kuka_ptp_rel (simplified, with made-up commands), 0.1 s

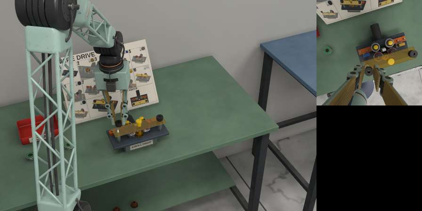R joints 35 11 126 -1 44 -10, 455 -305 180, -1 -1 -100, -42 -91 2, 26. Torso joints 9. Base. Camera -893 1 1298, 75 -26 -61, -36 -93 -4

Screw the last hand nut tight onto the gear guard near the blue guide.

PTP_REL {A1 -0.36, A2 0.30, A3 0.33, A4 -0.28, A5 -0.63, A6 -0.50}
GRIP(0.0)
